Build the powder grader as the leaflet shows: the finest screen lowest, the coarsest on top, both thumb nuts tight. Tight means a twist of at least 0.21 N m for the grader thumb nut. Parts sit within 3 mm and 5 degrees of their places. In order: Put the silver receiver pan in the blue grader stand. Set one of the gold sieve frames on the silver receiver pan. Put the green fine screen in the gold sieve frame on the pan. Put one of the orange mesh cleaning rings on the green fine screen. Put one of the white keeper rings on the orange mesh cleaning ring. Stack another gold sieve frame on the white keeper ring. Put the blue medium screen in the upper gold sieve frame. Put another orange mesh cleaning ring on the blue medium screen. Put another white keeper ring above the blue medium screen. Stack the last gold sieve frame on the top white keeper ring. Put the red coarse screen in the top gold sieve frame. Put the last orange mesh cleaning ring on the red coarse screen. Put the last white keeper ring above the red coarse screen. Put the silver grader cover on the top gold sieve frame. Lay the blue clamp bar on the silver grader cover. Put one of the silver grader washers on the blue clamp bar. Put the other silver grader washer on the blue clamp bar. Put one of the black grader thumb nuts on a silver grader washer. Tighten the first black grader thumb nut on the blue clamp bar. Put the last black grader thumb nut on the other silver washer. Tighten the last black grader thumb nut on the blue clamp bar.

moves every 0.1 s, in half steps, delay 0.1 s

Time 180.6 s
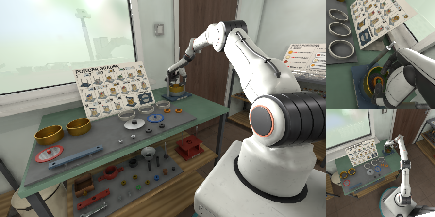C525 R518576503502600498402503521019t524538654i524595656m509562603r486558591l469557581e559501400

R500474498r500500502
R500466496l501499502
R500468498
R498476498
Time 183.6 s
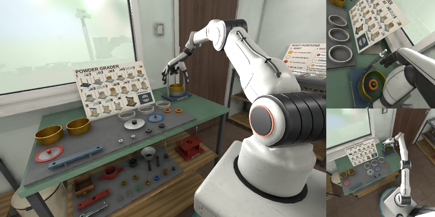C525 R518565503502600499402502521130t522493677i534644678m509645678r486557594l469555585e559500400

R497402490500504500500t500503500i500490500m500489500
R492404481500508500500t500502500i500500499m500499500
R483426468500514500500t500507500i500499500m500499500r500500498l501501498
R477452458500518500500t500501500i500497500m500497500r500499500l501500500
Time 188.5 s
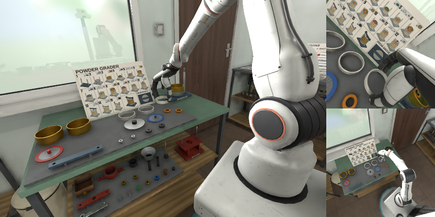C525 R493580461500600500429500571084t522512677i533618678m509619678r486559580l469559572e553465359

R515452507
R523430512
R535416519
R544416524500496500500
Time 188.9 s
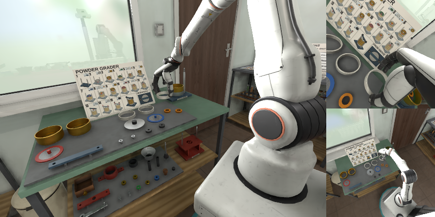C525 R496571463500600500429500571084t522512677i533618678m509619678r486561580l469560572e555463356

R554420529500492500500
R565426535498490500500
R571436540498488500500
R579448545498486500500
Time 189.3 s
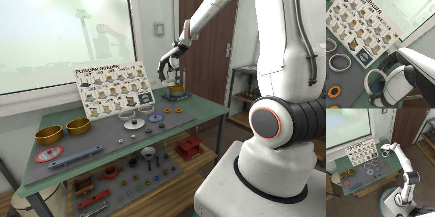C525 R508553469500600500426499567084t522512677i533618678m509619678r486561580l469560572e559463355

R578464551498484500500
R571482562498484500500
R549508566498486500500
R521534568498490500500
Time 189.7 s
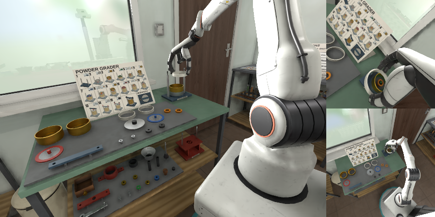C525 R524545480500600500418500558084t522512677i533618678m509619678r486561580l469560572e563467365

R495552562
R478560552
R470562546
R468560544504500500500
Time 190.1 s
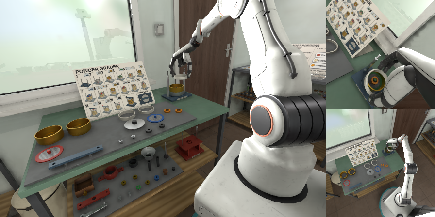C525 R524555494500600498416501554084t522512677i533618678m509619678r486561580l469560572e562478381

R473552538
R480536526
R487520515
hold
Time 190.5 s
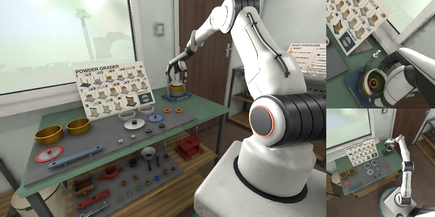C525 R519566503500600498416501554084t522512677i533618678m509619678r486561580l469560572e560486389

R498500498502500500500
hold
hold
R500500498
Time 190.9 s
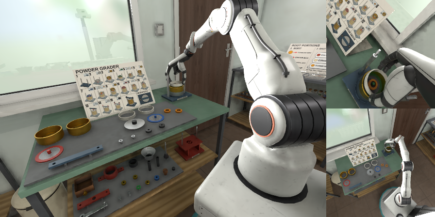C525 R518567504500600499416500554084t522512677i533618678m509619678r486561580l469560572e560487390

R498502498502500500500
R498506498
R500506498
R500508496
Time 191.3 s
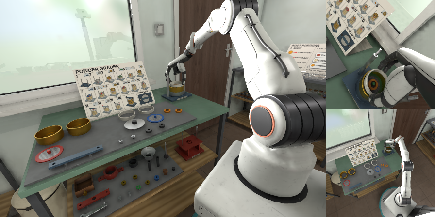C525 R518568504500600500416500554084t522512677i533618678m509619678r486561580l469560572e559487390

R500506496
R500504498
hold
R500498498
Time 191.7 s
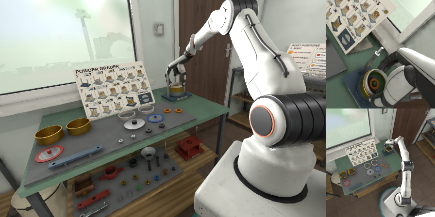C525 R518570504500600500416500554084t522512677i533618678m509619678r486561580l469560572e559487390

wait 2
Rt500508500i500496500m500496500
Rt499500500i500499500m500499500
Rt500499500i500501500m500501500
Rt500499500i500502500m500502500
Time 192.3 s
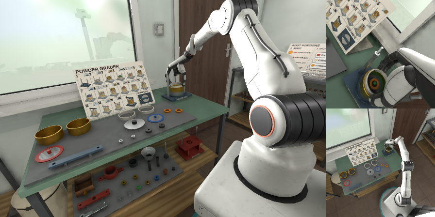C525 R518570504500600500416500554087t521511677i534618678m509619678r486561580l469560572e559487390

Rt500499500i500503500m500502500
Rt500498500i500503500m500503500
Rt500496500i500505500m500505500r500500504l501497503
Rt500497500r500498505l500498504
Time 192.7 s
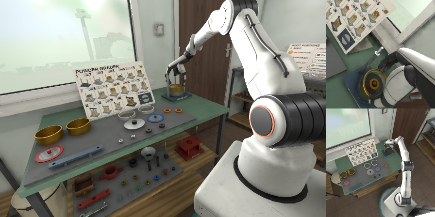C525 R518570504500600500416500554092t521509677i534622678m509623678r486561580l469559572e559487390

Rt500499500r500497510l501497508
Rl501499505
Rr500500505
Ri500501500r500500503l500500502
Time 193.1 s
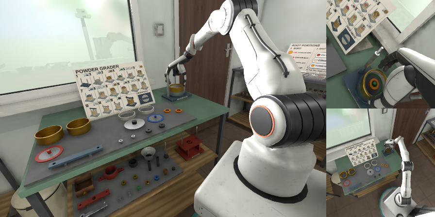C525 R518570504500600500416500554097t521507677i534625678m509626678r486557590l469556580e559487390

R500488498t500494500i500507500m500506500r500500503l500500502
R500472498t500492500i500509500m500508500l500500502
R500444496t500493500r500500502l501500502
R498420496l501500502
